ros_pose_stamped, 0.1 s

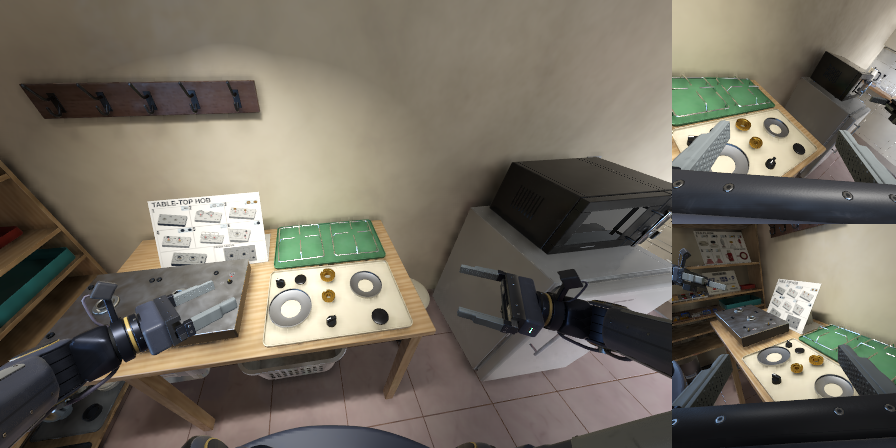R 364 -278 314, 41 90 -12, 91 -41 3, 110. L 328 245 334, 72 -67 -21, -58 -73 34, 110. Base. Camera 58 -1 727, 79 1 -61, 1 -100 0
right_pose: {position: {x: 0.3636, y: -0.2785, z: 0.3142}, orientation: {x: -0.622, y: -0.414, z: -0.565, w: 0.350}}
right_gripper: {position: 0.1100}
left_pose: {position: {x: 0.3275, y: 0.2448, z: 0.3343}, orientation: {x: 0.762, y: -0.151, z: 0.535, w: 0.331}}
left_gripper: {position: 0.1100}
base: {forward: 0.0000, left: 0.0000, turn_left: 0.000}

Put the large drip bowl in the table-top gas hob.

right_pose: {position: {x: 0.3643, y: -0.2791, z: 0.3139}, orientation: {x: -0.622, y: -0.414, z: -0.565, w: 0.349}}
left_pose: {position: {x: 0.3281, y: 0.2442, z: 0.3343}, orientation: {x: 0.762, y: -0.150, z: 0.536, w: 0.332}}
base: {forward: 0.0205, left: -0.0353, turn_left: 0.000}
